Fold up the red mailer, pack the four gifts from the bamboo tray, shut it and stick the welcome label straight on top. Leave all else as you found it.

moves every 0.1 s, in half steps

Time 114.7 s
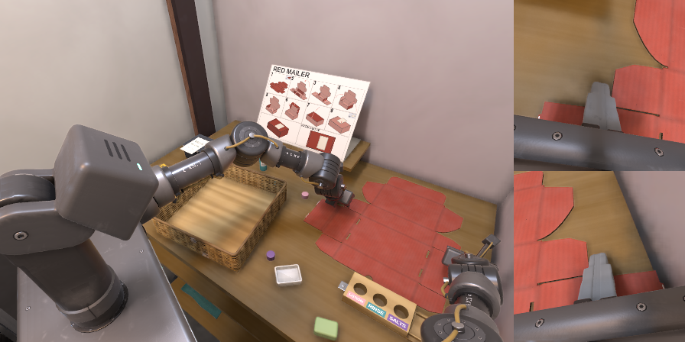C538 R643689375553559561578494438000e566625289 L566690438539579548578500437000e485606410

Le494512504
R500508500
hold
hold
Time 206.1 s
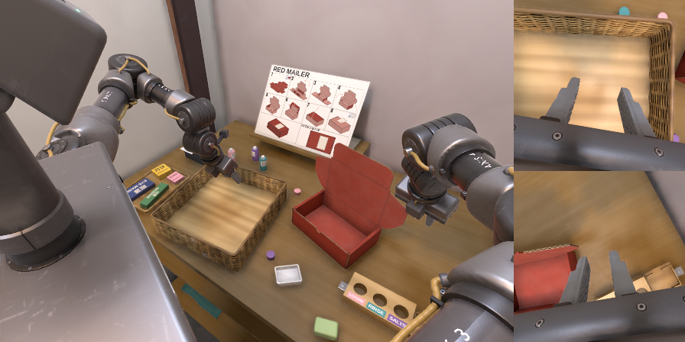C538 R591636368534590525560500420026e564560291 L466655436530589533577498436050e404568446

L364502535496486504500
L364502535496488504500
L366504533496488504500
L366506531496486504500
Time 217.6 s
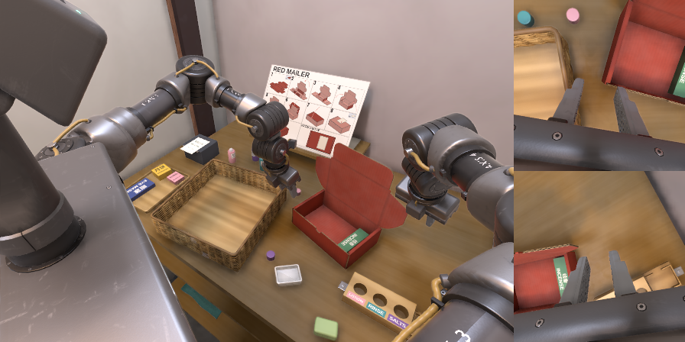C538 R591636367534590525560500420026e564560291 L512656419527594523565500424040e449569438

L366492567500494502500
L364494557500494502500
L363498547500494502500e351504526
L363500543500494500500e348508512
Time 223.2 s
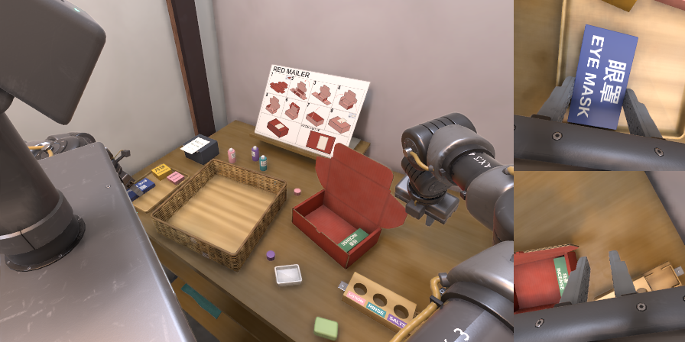C538 R591636368534590525560500420026e564560291 L366686460521594527580500439061e325597391

L502422500e489468489
L506408498e489460491
L532400494500502500500e494460500
L563408490
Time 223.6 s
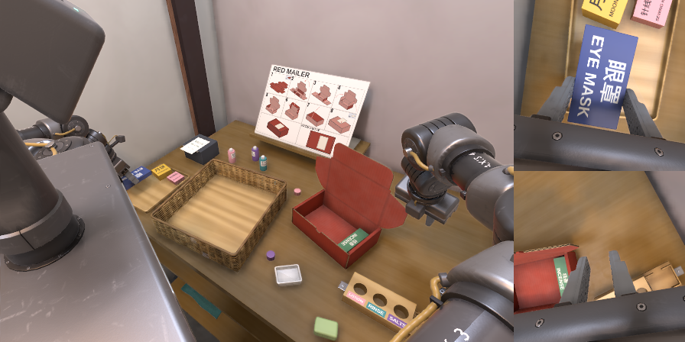C538 R591636368534590525560500420026e564560291 L368669459521594528579500439061e323589389

L603436483500504500500
L631464479500506500500
L645480476500508500500e546490585
L647482474498506500500e561494598
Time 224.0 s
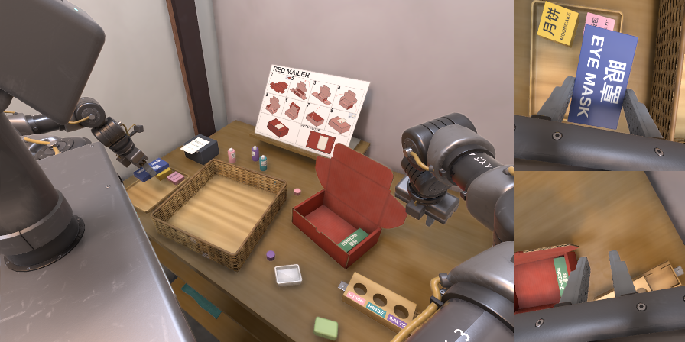C538 R591636368534590525560500420026e564560291 L392659455521594527577501436061e328585401

L646482472498506498500
L646484470500506498500
L644488468500506500500
L646490466500506500500
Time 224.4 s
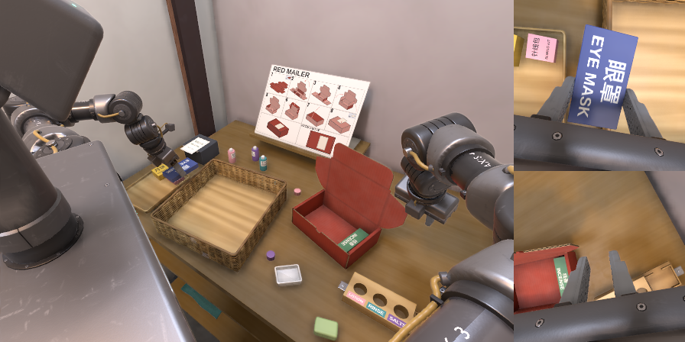C538 R591636368534590525560500420026e564560291 L422656449523594526574500433061e347581423

L644494464500506500500
L646496460500508498500
L644496460
L643496458498506500500
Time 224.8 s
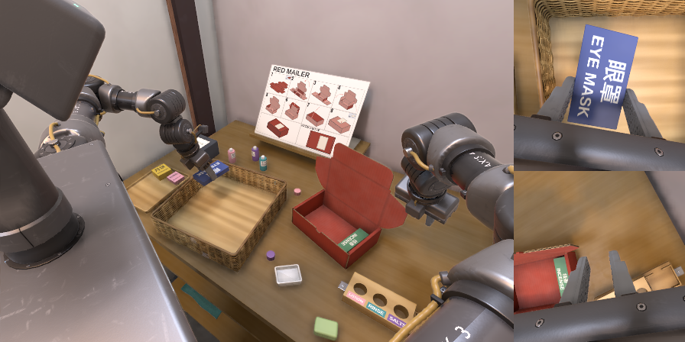C538 R591636368534590525560500420026e564560291 L451655442524594525571500430061e378578442

L644496460498506500500e677474540
L643496458500508500500e678454520
L644496460502508500500e671454504
L639496458500506500500e660470489
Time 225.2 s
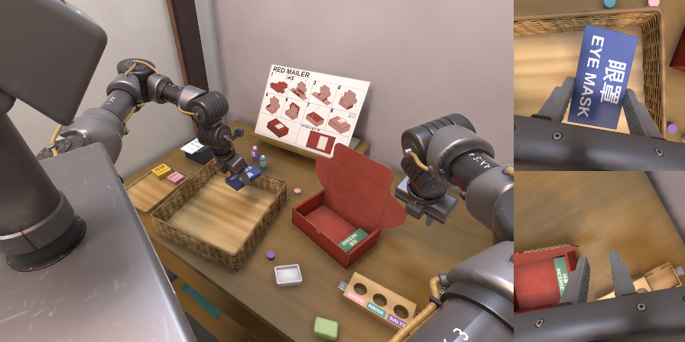C538 R591637368534590525560500420026e564560291 L479655434525594524568501427061e413571447

L641500452500506498500e653486478
L639506446500506498500e646494466
L638510442500508498500
L636512437500508500500
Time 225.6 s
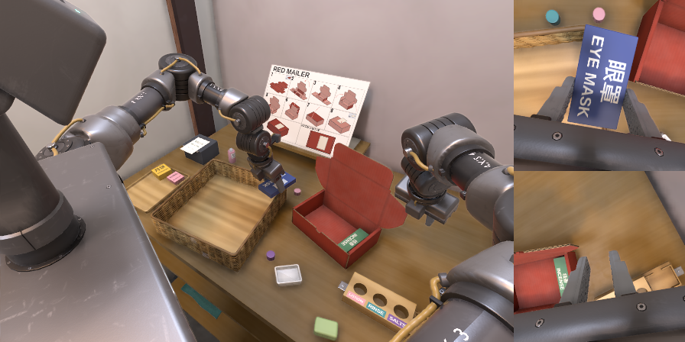C538 R591636368534590525560500420026e564560291 L504656425526594523565500424061e444569440

L632516433500506500500
L627518429500506498500
L627522427500506498500
L622524432502506498500
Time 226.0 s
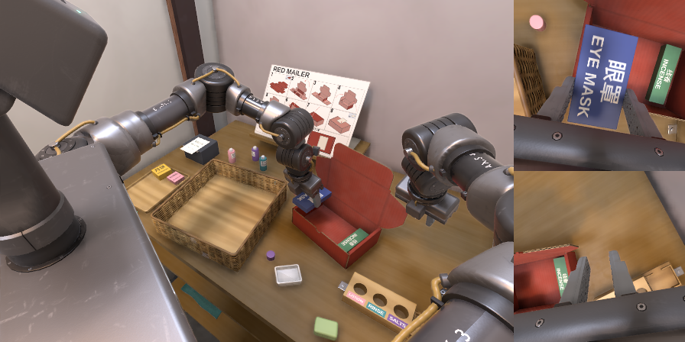C538 R591636368534590525560500420026e564560291 L534660409527594521562500421061e468573426

L600544445502506500500e587534422
L570566461e558550442
L535584482e530566466
L510588495e509564485
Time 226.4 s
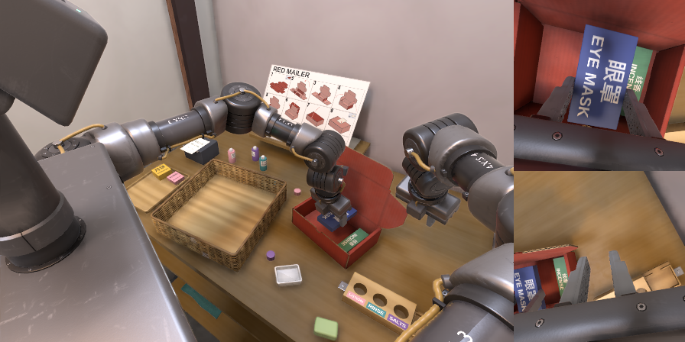C538 R592636367534590525560500420026e564560291 L550672400527594521560501420061e482582413

L496576506
L496558504
L502544498
L505538492
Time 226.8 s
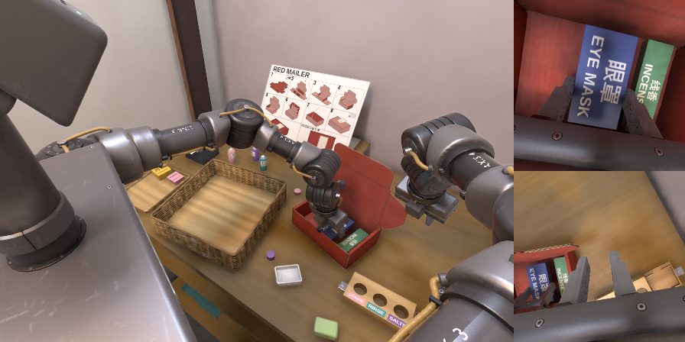C538 R591636368534590525560500420026e564560291 L550684400527594521560500420061e483591411

L511526483
L515512481
L511502483
L504500494
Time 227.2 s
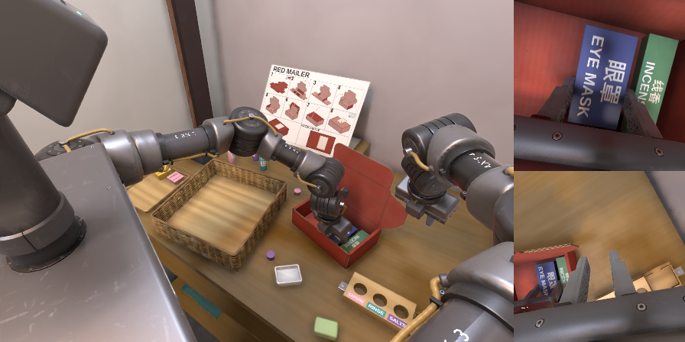C538 R591636368534590525560500420026e564560291 L552688397527594521560500420061e485594407

hold
hold
hold
hold
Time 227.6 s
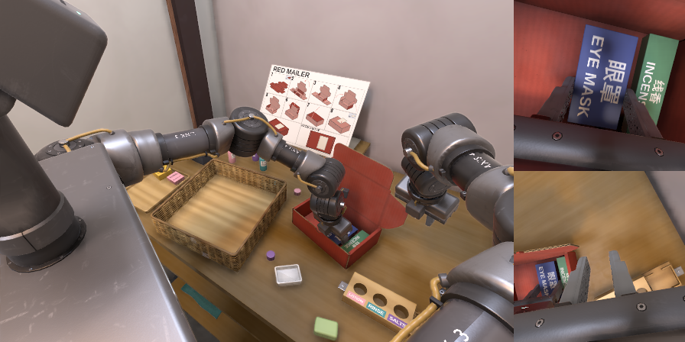C538 R591636368534590525560500420026e564560291 L552688397528594521560500420061e485594407

L500498500500500500505
hold
hold
hold
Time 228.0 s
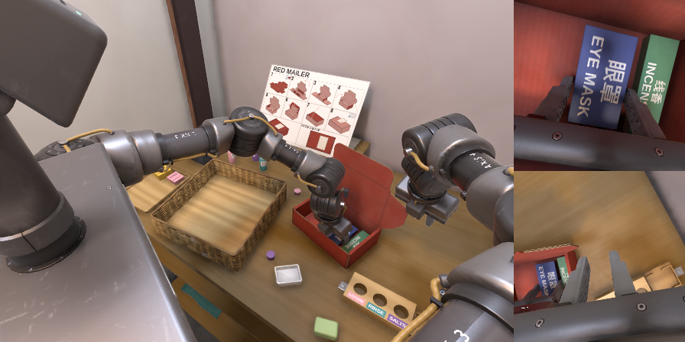C538 R591636368534590525560500420026e564560291 L552688397528594521560500420066e485594408

L500488500
L500466498
L500438498
L498418500
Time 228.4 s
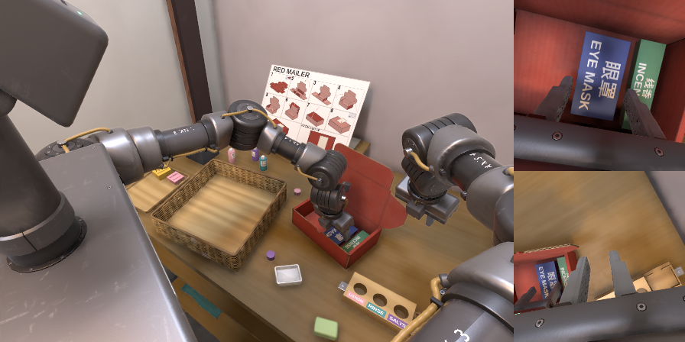C538 R591636368534590525560500420026e564560291 L552680397528594521560500420066e485590409

L488406507
L469404520
L439420540500498500500
L408448560
